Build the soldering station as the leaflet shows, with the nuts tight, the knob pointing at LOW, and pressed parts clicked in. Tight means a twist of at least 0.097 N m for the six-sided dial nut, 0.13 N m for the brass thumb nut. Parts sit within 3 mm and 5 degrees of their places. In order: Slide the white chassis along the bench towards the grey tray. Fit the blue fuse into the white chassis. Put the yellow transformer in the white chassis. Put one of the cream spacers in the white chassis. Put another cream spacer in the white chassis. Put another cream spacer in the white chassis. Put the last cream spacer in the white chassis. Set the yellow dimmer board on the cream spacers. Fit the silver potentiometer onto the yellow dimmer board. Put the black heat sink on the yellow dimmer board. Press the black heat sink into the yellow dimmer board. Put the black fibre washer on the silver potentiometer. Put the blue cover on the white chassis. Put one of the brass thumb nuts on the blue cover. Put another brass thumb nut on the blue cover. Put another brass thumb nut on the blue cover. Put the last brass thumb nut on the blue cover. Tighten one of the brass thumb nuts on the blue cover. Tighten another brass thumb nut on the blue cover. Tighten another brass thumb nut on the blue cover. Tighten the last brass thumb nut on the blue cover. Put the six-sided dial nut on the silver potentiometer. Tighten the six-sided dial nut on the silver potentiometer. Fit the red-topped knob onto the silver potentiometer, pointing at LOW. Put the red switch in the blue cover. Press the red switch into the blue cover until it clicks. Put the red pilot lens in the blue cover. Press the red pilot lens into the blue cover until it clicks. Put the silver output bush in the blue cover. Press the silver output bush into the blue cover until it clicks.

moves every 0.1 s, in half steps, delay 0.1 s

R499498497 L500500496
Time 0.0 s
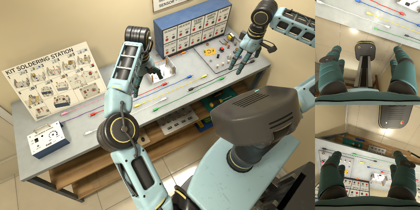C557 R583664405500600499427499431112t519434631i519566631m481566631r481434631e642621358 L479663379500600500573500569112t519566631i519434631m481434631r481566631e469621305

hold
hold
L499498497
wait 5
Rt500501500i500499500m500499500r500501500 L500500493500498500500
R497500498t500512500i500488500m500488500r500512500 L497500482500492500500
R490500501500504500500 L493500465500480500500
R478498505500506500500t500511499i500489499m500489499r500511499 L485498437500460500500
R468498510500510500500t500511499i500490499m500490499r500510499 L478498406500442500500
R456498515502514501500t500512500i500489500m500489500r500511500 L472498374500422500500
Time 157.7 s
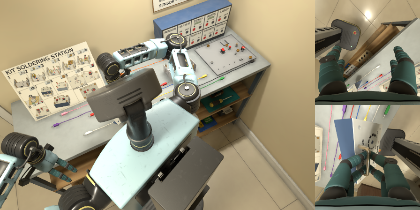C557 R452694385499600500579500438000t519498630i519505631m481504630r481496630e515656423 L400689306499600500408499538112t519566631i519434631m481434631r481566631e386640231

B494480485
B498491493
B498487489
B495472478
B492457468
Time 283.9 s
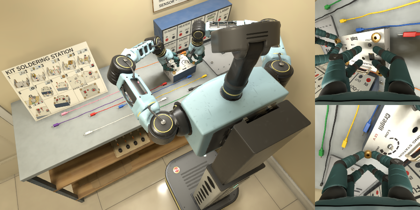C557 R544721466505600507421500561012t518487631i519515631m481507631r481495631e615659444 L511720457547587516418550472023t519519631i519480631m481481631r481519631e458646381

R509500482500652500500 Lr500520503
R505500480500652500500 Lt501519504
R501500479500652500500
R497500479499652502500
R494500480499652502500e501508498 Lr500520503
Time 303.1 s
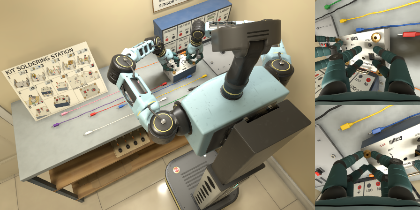C557 R540721467500600509400500496012t519485631i519514631m481505631r481494631e614660444 L511720457547587516418550471024t519520631i519480631m481481631r481520631e458646381

R518500490500650500500e497502501 Lt500519504r500516504
R516500486500652500500e497502501
R512500484500652500500
R507502481500652500500
R504500479500652500500
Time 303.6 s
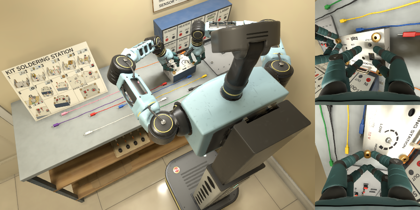C557 R544721465507600505444500583012t519486631i519514631m481505631r481494631e614660444 L511720457547587516418550471024t519520632i519480631m481481631r481520631e458646381

R499500478500652500500e501510498
R495500478500652500500e501508498 Lt500518503
R489502479500652500500e500502500
R486502482499652502500
R483500485499648502500t500506498i500489496m500491496r500509496 Lt500518502
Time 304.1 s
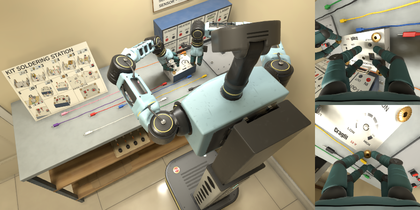C557 R545721461508600497543500590012t519486631i519514631m481505631r481494631e614662444 L511720457547587516418550471024t519520632i519480631m481481631r481520632e458646381

R484500488497628501500t500502500i500496499m500497499r500503499 Lr500516502
R486500492498600499500t500499500i500501500m500501500r500499500
R492500497498544499500t500497500i500503500m500503500r500497500
R500500500500486500500t500495500i500505500m500505500r500495500
R508500505500428500500t500494500i500505500m500512500r500490500e500494500
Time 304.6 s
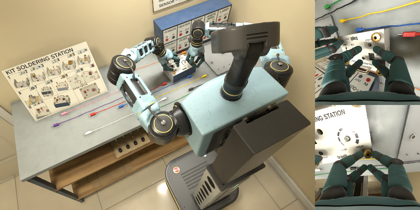C557 R542721458503600492594500533016t519484631i519517632m481507631r481492631e614663444 L511720457547587516418550471024t519519631i519480631m481481631r481519631e458646381

R513500510500388500500t500498500r500491500e500492500
R514500516501364498500i500499500e496486502
R512500519501354498500
R506500520500350500500
R503500521500348500500r500499500
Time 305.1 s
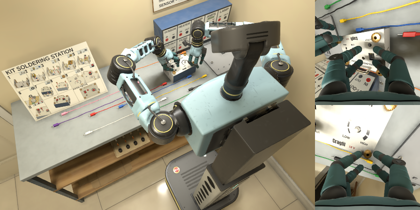C557 R544721460507600496552500586023t519481631i519520631m481518631r481482631e614662444 L511720457547587516418550471024t519519631i519480631m481481631r481519631e458646381

R498500522500348500500e500492500
R495500523501348498500e500492500
R490500520501348498500e500490500
R487500518501348498500t500505500i500494500m500494500r500505500e500494500
R483500516500348500500e502490501
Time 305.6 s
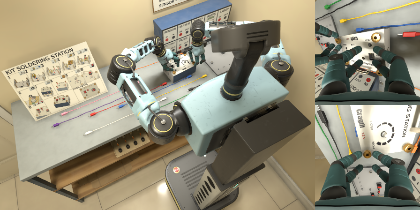C557 R544721465507600504452500588021t519481631i519519631m481519631r481481631e614660444 L511720457547587516418550471024t519520631i519480631m481481631r481520631e458646381

R480502513500348500500t500505500i500494500m500494500r500505500
R479502508500348500500t499500500i500499500m500494500r500505500 Lt501519503
R478502505501352498500i500500499m500494500r500505500 Lr500517503
R480500502501372498500m500494500r500505500
R482500498501398498500m500494500r500505500
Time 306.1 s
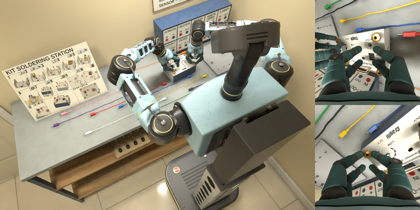C557 R541721467500600508400500504015t518484631i519515632m481510631r481488631e614660444 L511720457547587516418550471024t519520631i519480631m481481631r481520631e458646381

R488500497500434500500t501501500r500505500
Ri500498499m500498499r500501499
Rt500505499i500493498m500494497r500505498
Rt500508497i500489496m500489494r500510495
Rt500509496i500487495m500487493r500512494
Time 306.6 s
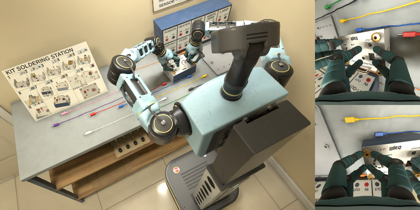C557 R539721467496600508409500459014t519484631i519515631m481506631r481492631e614660444 L511720457547587516418550471024t519520631i519480631m481481631r481520631e458646381

hold
Rt500509497i500487495r500512494 Lr500517504
hold
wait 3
R502500501500522500500e497494501
R505500503500548500500
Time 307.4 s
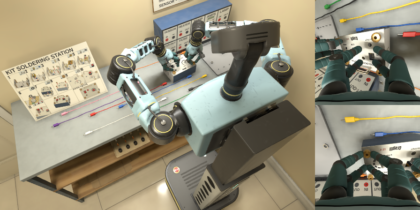C557 R539721467496600508409500458012t518485631i519513631m481505630r481493630e614660444 L511720457547587517418550471024t519520631i519480631m481481631r481519631e458646381

R511500502500586500500 Lt500518503
R516500501500618500500
R518500497500638500500e497500501 Lr500517503
R520500494500646500500e497500501
R518500490500650500500e497500501
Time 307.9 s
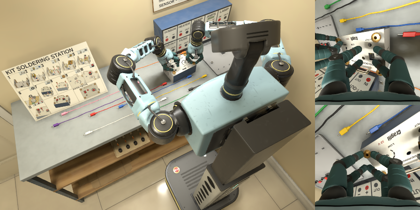C557 R541721467501600509401500514012t518485631i519513631m481505630r481493630e614660444 L511720457547587517418550471024t519520631i519480631m481481631r481519631e458646381

R516500486498652499500e497502501
R513500482498652499500
R508500479500652500500
R504500479500652500500
R500500477500652500500e501510498
